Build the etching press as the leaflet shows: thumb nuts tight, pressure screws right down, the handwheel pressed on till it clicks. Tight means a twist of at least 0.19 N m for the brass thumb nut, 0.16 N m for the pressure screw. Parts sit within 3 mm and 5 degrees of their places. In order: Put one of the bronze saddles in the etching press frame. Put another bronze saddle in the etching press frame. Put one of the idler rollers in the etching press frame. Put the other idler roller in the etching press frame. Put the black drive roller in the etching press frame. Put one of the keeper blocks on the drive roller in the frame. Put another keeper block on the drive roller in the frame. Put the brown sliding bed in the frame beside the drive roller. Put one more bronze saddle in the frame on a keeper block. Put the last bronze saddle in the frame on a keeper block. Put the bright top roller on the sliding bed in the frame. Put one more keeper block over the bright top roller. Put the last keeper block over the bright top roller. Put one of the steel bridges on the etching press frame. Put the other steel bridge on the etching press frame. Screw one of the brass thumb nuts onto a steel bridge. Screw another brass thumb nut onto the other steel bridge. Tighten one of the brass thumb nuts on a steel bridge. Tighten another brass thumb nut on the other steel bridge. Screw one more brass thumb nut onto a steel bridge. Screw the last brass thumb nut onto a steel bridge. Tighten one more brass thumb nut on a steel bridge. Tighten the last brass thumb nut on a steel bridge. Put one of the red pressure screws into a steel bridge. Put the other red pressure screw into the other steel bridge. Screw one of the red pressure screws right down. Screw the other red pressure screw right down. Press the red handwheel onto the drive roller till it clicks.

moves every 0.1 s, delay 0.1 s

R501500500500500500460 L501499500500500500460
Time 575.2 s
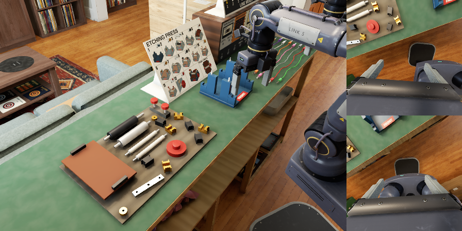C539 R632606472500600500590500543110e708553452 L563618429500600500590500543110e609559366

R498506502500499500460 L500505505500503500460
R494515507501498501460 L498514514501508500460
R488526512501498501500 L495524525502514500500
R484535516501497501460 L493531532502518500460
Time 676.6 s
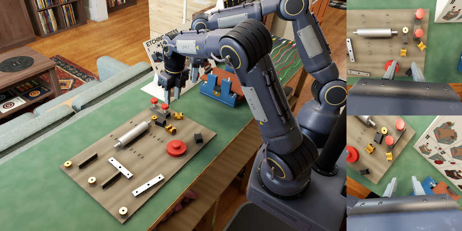C539 R524650495493600499493500600040e603571485 L501650456495600505572500569039e542564390

hold
hold
L501514500
L500531500
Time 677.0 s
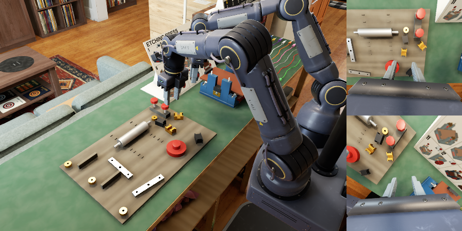C539 R524650495493600499493500600040e603571485 L501652456495600505572500569039e541564390

L500545500
L500549500500501500500
L500545500
L500533500
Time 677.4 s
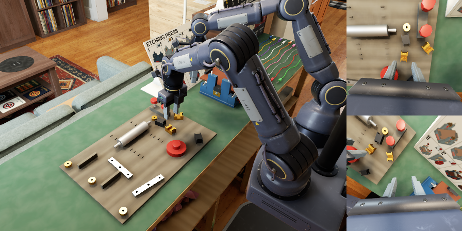C539 R524650495493600499493500600040e603571485 L501672456496600505572500569039e536569397

L501518500
L501504500
hold
hold
hold
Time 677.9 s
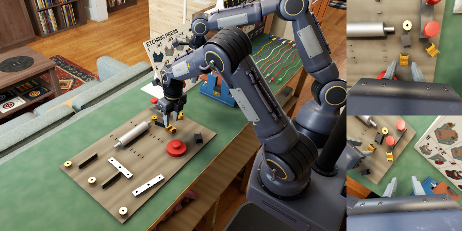C539 R524650495493600499493500600040e603571485 L501677456496600505573500569039e534571399

hold
hold
L500499499
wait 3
L501507499500500500496
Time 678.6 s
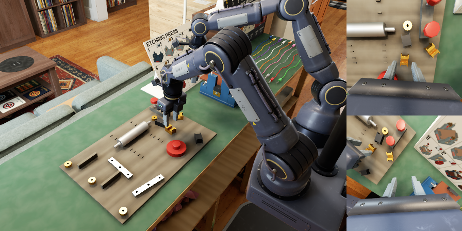C539 R524650495493600499493500600040e603571485 L500677456496600505573500569039e534571399

L502514499
L501516499
L501513500
L501512499
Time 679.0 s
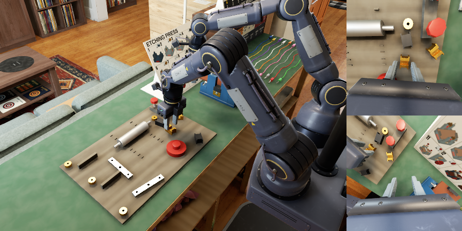C539 R524650495493600499493500600040e603571485 L501683456496600505573500569035e532573401

L501511500
L501507500
hold
hold
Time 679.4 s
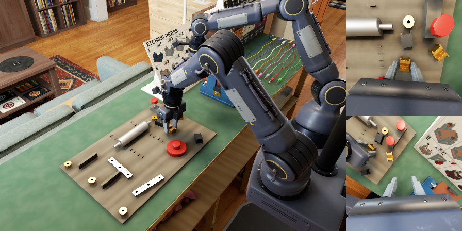C539 R524650495493600499493500600040e603571485 L500686456496600505573500569035e532575403

L501499499500500501464
hold
L501499500500500500500
hold
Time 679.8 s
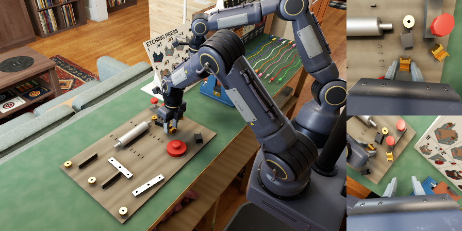C539 R524650495493600499493500600040e603571485 L500686456495600505573500569033e532574403

hold
hold
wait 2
L501488500
L501475500
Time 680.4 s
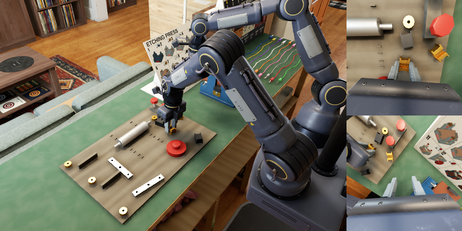C539 R524650495493600499493500600040e603571485 L501686456495600505573500569025e532574402

L501463500
R500500498 L500458498
R494508491 L495453494500498500500
R486517482 L491452489500496500500
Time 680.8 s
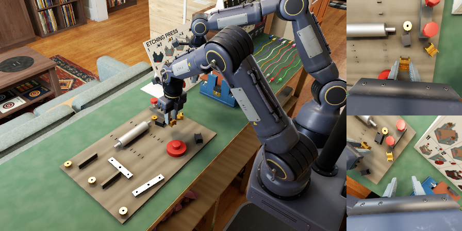C539 R523651494493600499493500600040e602572485 L500670456495600505572500569025e537568395

R479524475500501500500 L486455482500495500500
R476530471 L482458477500494500500
R477536471500501501500 L483466478500494500500
R482539476500501501500 L488475483499495500500
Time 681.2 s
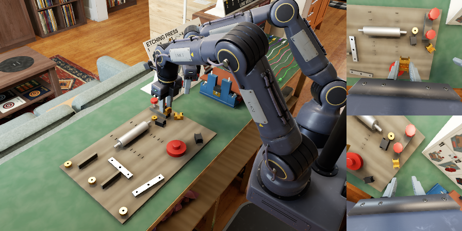C539 R514662483494600499494500600040e591579480 L493652448495600505567500575025e541563386

R489537485 L494486491499497500500
R495529494
R499516498 L501499500
R501504500
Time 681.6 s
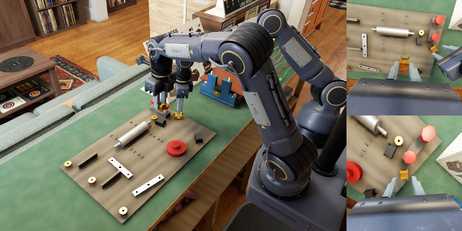C539 R509677478493600499495500600040e584585478 L491647444495600504564500577025e541563384

hold
hold
R502507500500501500496
R503514500
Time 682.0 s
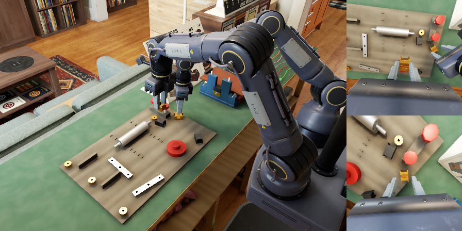C539 R509677478493600499495500600040e584585478 L491647444495600504564500577025e541563384

R502516501
R502513501500500500506
R501512500
R501511499
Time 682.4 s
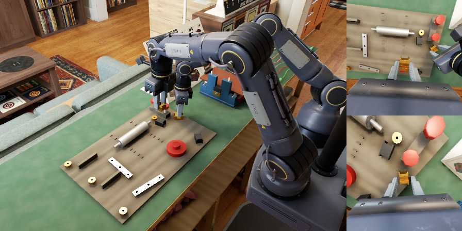C539 R509684478493600499495500600036e582588479 L491647444495600504564500577025e541563384

R500506500
hold
R501499500
R502499499500500500464
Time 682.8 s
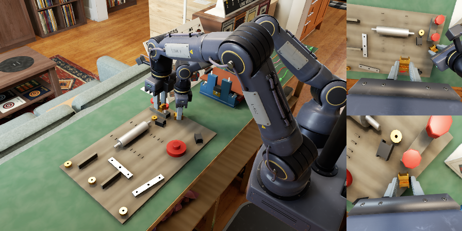C539 R509686478493600499495500600036e582589479 L491647444495600504564500577025e541563384

hold
R501499500
hold
hold
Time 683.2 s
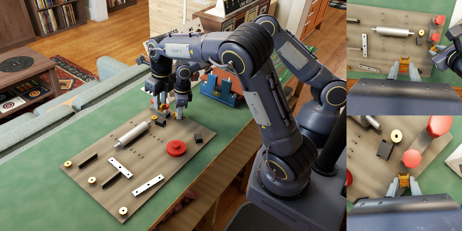C539 R509686478493600499496500600026e582589479 L491647444495600504564500577025e541563384

hold
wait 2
R501488500
R501474500
R501461500 L502498500
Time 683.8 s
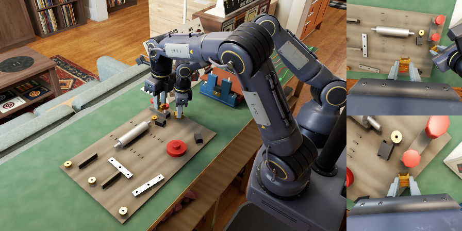C539 R509681478493600499496500600026e583587479 L491647444495600504564500577025e541563384

R502455500
R505449503500501500500
R510449507500502500500 L503499502
R520458517500506500500 L511499510
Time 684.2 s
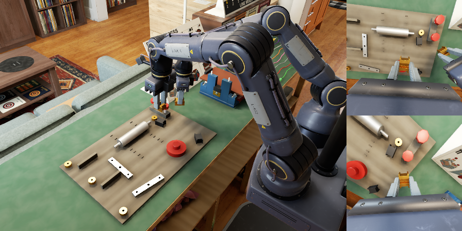C539 R511661480493600500497500600026e590579478 L491647445495600504564500577025e541563384

R530469527500509500500 L522499520
R538478535500511500500 L532499530
R541483537500511500500 L538499536
R541487536500512499500 L539499537
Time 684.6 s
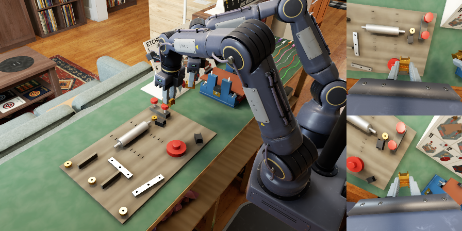C539 R525651493493600501512500599026e604569483 L503647456495600504564500577025e544563390

R540489535500513499500 L538498537
R541491535500514499500 L538498538
R542493535500515500500 L538499538
R544495535500516500500 L539499539
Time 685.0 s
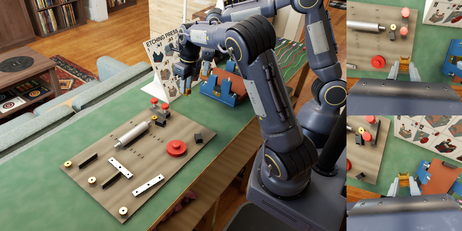C539 R542647508494600502532500595026e618564486 L519647473495600504564500577025e547564400

R544497535500517500500 L539499539
R543499534500517500500 L538499538
R542499533500517499500 L536499537
R536499527501515499500 L530499531
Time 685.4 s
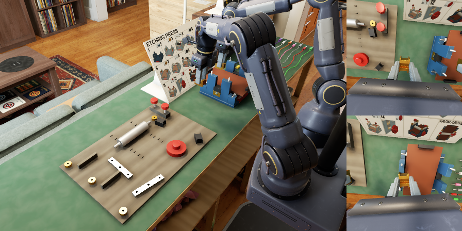C539 R561647524494600503555501584026e630561488 L535647490495600504564500577025e552567413

R526499520501511500500 L523499522
R514499510500506500500 L513499511501499500500
R505499502500502500500 L504499503
hold
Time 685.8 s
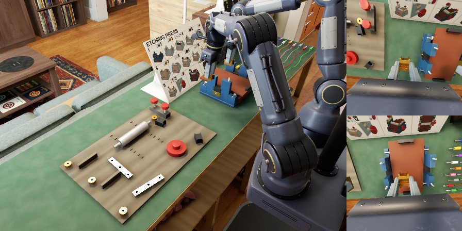C539 R568647529495600504563500577026e634561488 L541647496495600504563500578025e555569418

hold
R500498499
hold
L500499498
hold
L500499498
L500499498
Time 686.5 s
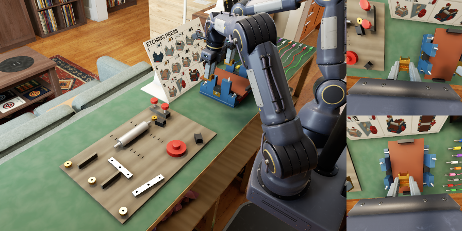C539 R568647529495600504563500577026e634560488 L541647496495600504563500578025e555569418

hold
hold
B500496500
B500484499
B500468499
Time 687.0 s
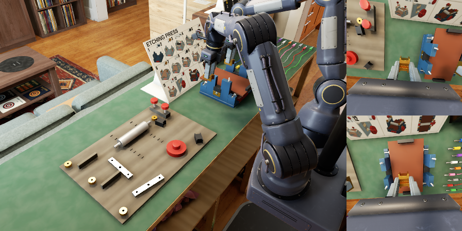C539 R569647531495600505563500577026e636560490 L542647497495600505563499578025e557569420

B501456498
B501453498
B500459498
B500473499
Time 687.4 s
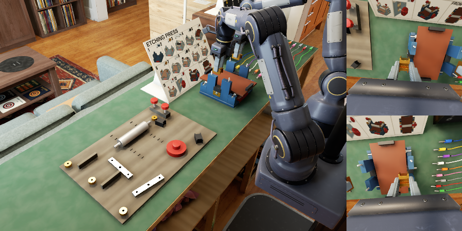C539 R583647547494600504564501577026e648560505 L555647514494600504564501577025e568569435

hold
hold
hold
hold
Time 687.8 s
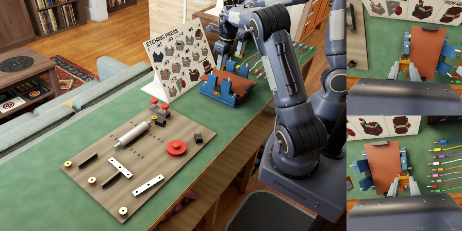C539 R583647547495600504564500577026e649560506 L555647514495600505563500577025e570568436

hold
hold
hold
R500508498 L501508499
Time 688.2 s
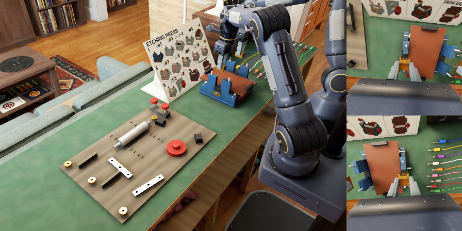C539 R584647548495600504564500577026e649560507 L556647515495600504564500577025e570569437

R501517498 L502517500
R501521499 L501521500500501500500
R501518499 L501519500
R501511498 L501511499
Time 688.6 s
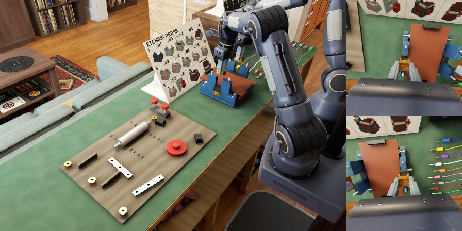C539 R584655548495600504564500577026e647562508 L557655516495600504564500577025e569570439

L500503498
hold
hold
hold
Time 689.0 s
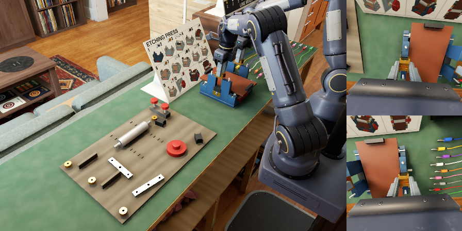C539 R584656548495600504564500577026e647562508 L557656515495600504564500577025e569571439

hold
hold
R500498498
R499498498
hold
R500499498
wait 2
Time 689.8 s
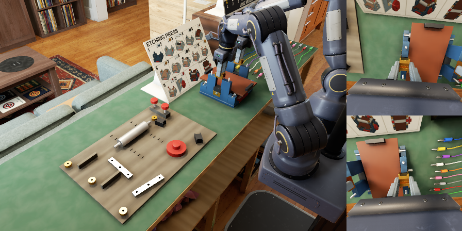C539 R584656548495600504564500577026e646562508 L557656515495600504564500577025e569571439

R501500499 L501500499
R501503500 L501502499
R501508500 L501507499
R501512499 L501512499
R501518498 L500519499
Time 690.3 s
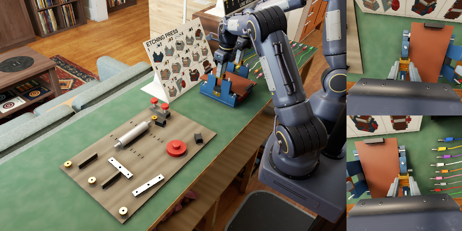C539 R584659548495600504564500577026e645563509 L557659516495600504564500577025e569571441

R500522498 L500522499
R500521499 L501521499
R500516498 L501516498
R501508498 L501509498
